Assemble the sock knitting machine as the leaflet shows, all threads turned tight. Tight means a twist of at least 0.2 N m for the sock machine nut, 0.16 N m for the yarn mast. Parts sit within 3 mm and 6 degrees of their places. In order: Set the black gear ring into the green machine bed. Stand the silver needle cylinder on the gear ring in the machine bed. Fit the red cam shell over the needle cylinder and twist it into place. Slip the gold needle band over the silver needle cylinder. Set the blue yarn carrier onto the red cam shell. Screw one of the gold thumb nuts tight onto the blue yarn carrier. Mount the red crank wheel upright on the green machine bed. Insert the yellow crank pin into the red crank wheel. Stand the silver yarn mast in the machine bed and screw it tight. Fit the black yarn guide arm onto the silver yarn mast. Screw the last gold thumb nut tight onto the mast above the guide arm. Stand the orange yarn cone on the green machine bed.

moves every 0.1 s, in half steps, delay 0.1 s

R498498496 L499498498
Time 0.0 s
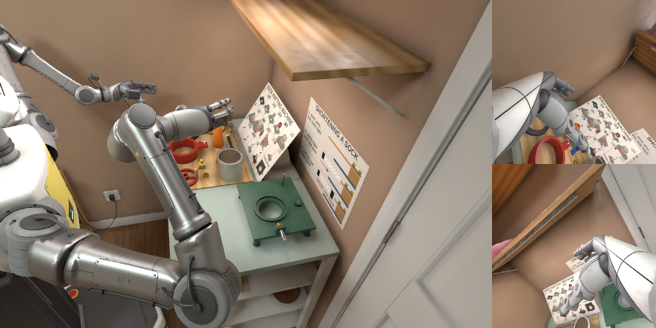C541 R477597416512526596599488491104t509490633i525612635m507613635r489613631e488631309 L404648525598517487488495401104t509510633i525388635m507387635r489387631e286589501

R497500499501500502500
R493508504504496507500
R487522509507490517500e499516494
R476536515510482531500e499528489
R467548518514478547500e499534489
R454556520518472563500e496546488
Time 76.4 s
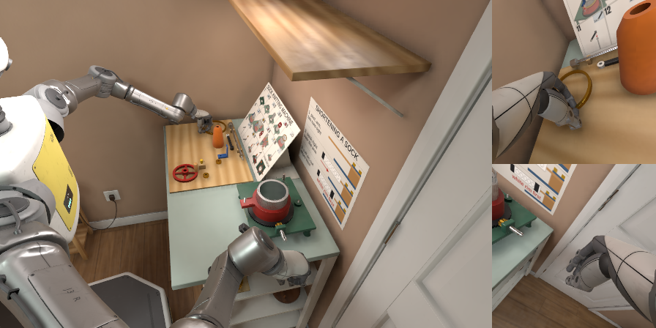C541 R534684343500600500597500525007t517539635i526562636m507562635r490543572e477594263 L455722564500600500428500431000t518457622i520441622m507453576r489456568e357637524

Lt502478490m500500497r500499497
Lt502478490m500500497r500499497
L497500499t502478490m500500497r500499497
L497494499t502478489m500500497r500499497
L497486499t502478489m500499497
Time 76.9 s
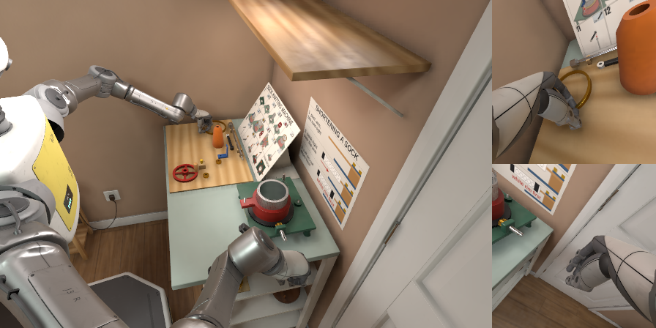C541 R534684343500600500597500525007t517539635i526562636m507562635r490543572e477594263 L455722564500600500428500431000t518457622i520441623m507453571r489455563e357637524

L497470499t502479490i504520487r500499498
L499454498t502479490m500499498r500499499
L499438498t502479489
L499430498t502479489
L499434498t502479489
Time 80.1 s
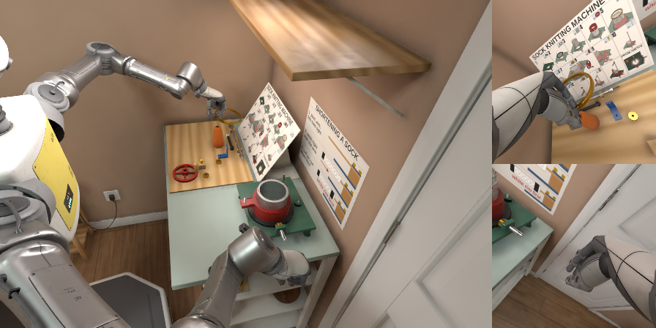C541 R534684343500600499597500525007t517539635i526562636m507562635r490543572e477594263 L474675525495600502409496460000t518457622i520441623m507452567r489454560e365615527

L545486403499524503500t501479490e563518491
L545486403499526503500t501479490e569514488
L546486405499526503500t501479490e569514485
L546484405499524503500t501479490e572514482
L545486403499524503500t501479490e575512478
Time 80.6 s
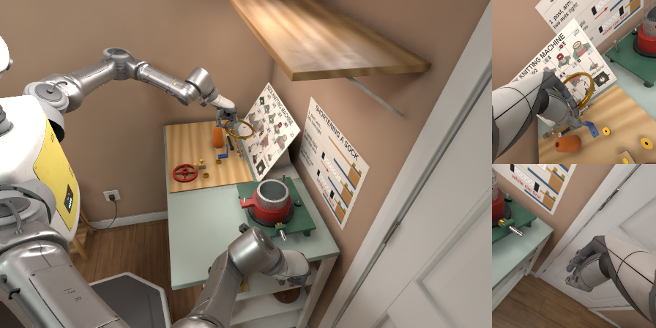C541 R534684343500600499597500525007t517539635i526562636m507562635r490543572e477594263 L487672501492600503402493481000t518457622i520441623m507452567r489454560e381618525

L545486403501524502500t501479490e579508473
L545486403501524502500t501479490
L546486405499524503500t501479490
L546486405498526501500t501479490
L546486405498524501500t501479490
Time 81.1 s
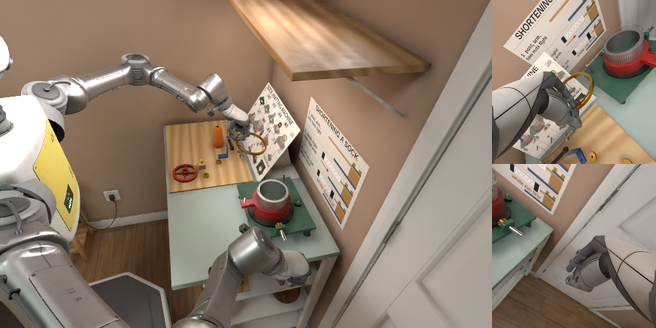C541 R534684343500600499597500525007t517539635i526562636m507562635r490543572e477594263 L499670476490599506401489502000t518457622i520441623m507452567r489454560e401620518

L544486404501524502500t501479490
L545486406501524502500t501479490
L545484406498524501500t501479490e577490445
L545484406498524501500t501479490
L544484408500524500500t501479490
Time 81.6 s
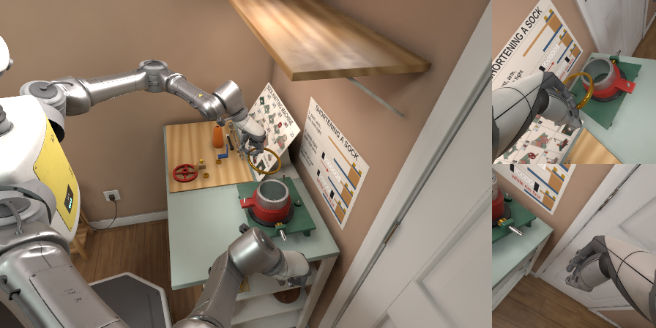C541 R534684343500600500597500525007t517539635i526562636m507562635r490543572e477594263 L511667451488599508404486524000t518457622i520441623m507452567r489454560e420620506

L539484413501522502500t501479490
L531494431498518501500t500479490
L518512458497512499500t500479490
L505520484t500479490
Lt500479490
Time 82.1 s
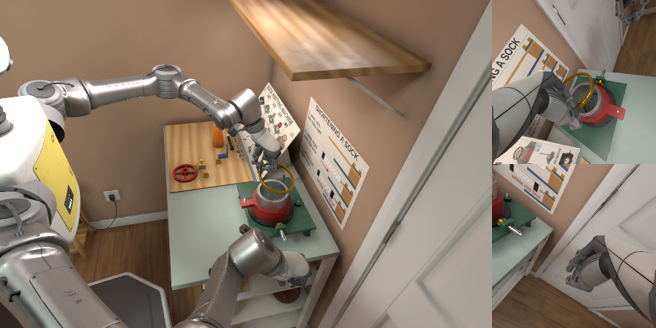C541 R534684343500600500597500525007t517539635i526562636m507562635r490543572e477594263 L520666432487599510410484540000t518457622i520441623m507452567r489454560e434619492

L496500502t500479490
Lt500479490
Lt500479490
Lt500479490
Lt500479490
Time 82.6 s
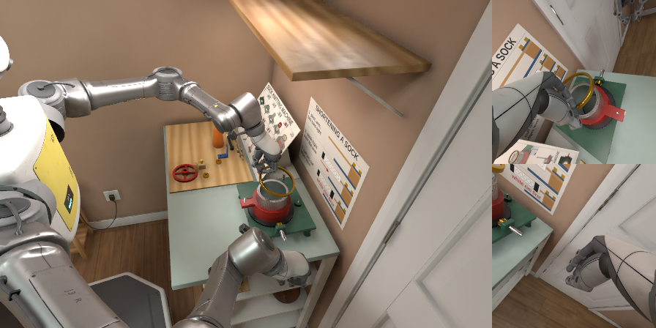C541 R534684343500600500597500525007t517539635i526562636m507562635r490543572e477594262 L521668431488599510410485540000t518457622i520441623m507452567r489454560e434620492

L496498505t500479490
Lt500479490i504521485
L495496503500500500500t500479490
Lt500479490
Lt500479490
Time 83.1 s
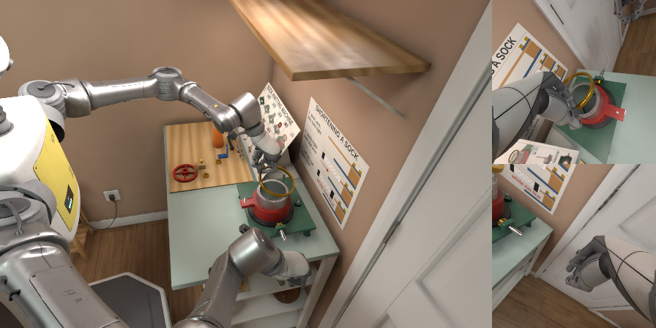C541 R534684343500600500597500525007t517539635i526562636m507562635r490543572e477594262 L520668432488599510410485540000t518457622i520441623m507452567r489454560e434620492

L498500501t500479490
L496510502500498500500t500479490
L495522503498496501500t500479490
L494528501t500479490
L494526501t500479490
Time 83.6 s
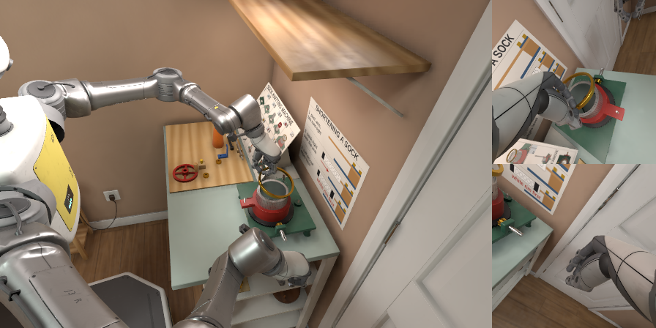C541 R534684343500600500597500525007t517539635i526562636m507562635r490543572e477594262 L520670432487599510409484539000t518457622i520441623m507452567r489454560e434622492

L492522502498500496500t500479490
L491518505496500493500t500479490
L489518506494500489500t500479490
L488514507491500484500t500479490
L488516507489500483500t500479490
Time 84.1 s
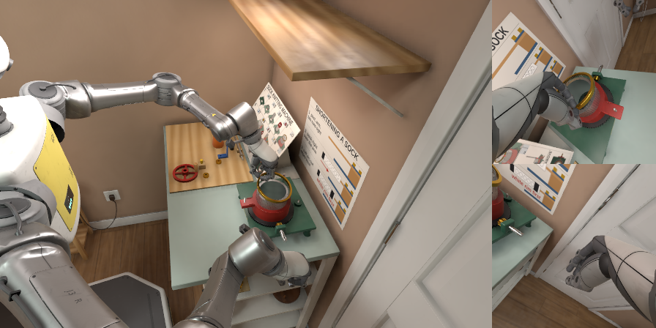C541 R534684343500600500597500525007t517539635i526562636m507562635r490543572e477594262 L519677432490599507409488539000t518457622i520441623m507452567r489454560e431627494

L489514506489500483500t500479490
L493510504t500479490
L495502503497500495500t500479490
Lt500479490
Lt500479490
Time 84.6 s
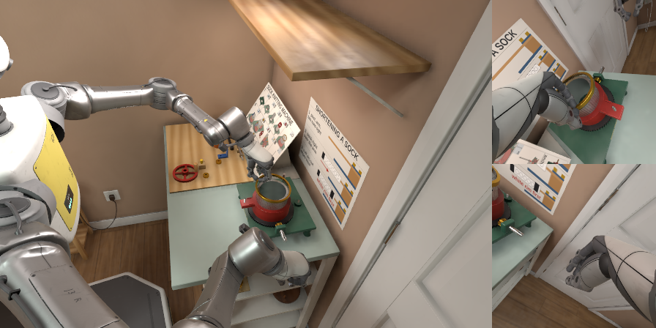C541 R534684343500600500597500525007t517539635i526562636m507562635r490543572e477594262 L518680433500600501408499539000t518457622i520441623m507452567r489454560e425634498

L497496499t500479490
L499498498t500479490
L501500497t500479490
L498502501t500479490
L496502502t500479490
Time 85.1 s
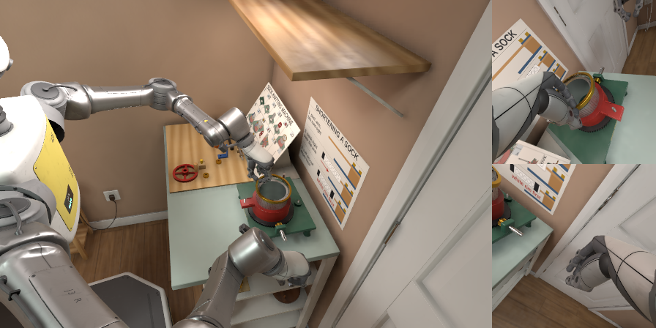C541 R534684343500600500597500525007t517539635i526562636m507562635r490543572e477594262 L518681433500600501408500539000t518457622i520441623m507452567r489454560e425634498

L495502503t500479490i504521486
Lt500479490
Lt500479490
Lt500479490
Lt500484493i503516490
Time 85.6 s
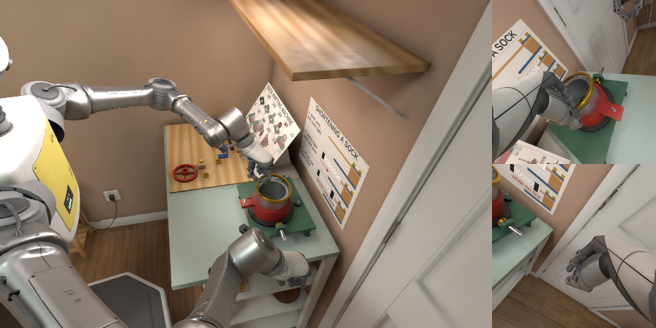C541 R534684343500600500597500525007t517539635i526562636m507562635r490543572e477594263 L518681433500600501408500539000t518458622i520441623m507452567r489454560e425634498

Lt500494498i501506497
Lt500501500i499500500
Li499499500
Lt500501500i500499500
Lt500501500i500499500
